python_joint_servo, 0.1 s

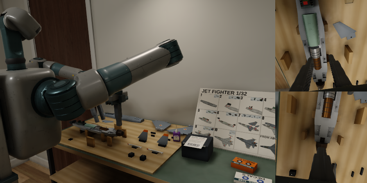R joints 109 27 -110 120 -81 72 -1, 492 -82 918, 0 0 -100, 100 0 0, 0. L joints 102 38 -106 121 -83 59 -8, 510 76 914, 1 -32 -95, 100 4 0, 40. Torso joints 648. Base. Camera -350 -817 1315, 80 57 -20, 57 -82 -6
right.servo_j([1.896, 0.467, -1.925, 2.097, -1.421, 1.251, -0.016])
right.gripper.move(0.000)
left.servo_j([1.783, 0.663, -1.850, 2.109, -1.455, 1.038, -0.135])
left.gripper.move(0.040)
torso.move(0.648)
base.move(0.000, 0.000, 0.000)

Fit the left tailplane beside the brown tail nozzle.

right.servo_j([1.907, 0.606, -1.971, 2.149, -1.448, 1.253, -0.101])
left.servo_j([1.795, 0.590, -1.879, 1.950, -1.413, 1.084, -0.135])
torso.move(0.647)
base.move(0.000, 0.000, 0.001)
